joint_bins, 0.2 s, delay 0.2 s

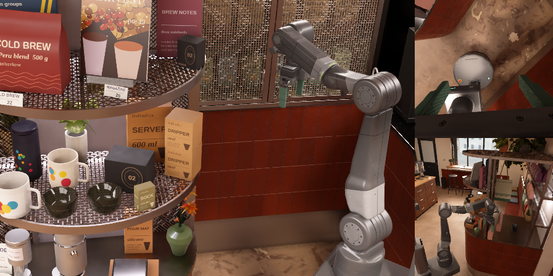R joints 17 13 62 0 105 -17, 438 -181 1371, 0 0 -100, 0 -100 0, 110. Torso joints 541. Camera -358 1574 2292, 47 -73 -50, -83 -56 4

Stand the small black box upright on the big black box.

113 117 129 128 122 144 162 128
